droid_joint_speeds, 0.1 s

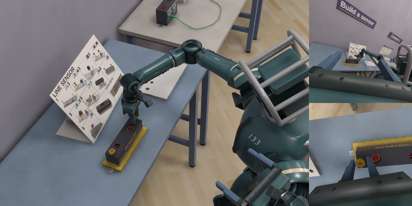R joints 86 55 -89 86 -93 88 -125, 510 -334 94, 0 -1 -100, 40 92 -1, 34. L joints 50 63 40 128 -56 85 31, 237 267 532, 59 -80 -7, -78 -59 20, 110. Torso joints 435. Base. Camera 441 828 1388, -1 -69 -72, -100 8 -6

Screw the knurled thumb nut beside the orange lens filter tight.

[-0.02, -0.02, 0.02, -0.03, -0.01, 0.03, -2.05, 0.69, 0.00, 0.00, -0.01, 0.00, 0.00, 0.00, 0.00, 0.00, 0.000, 0.000, 0.000, 0.00]
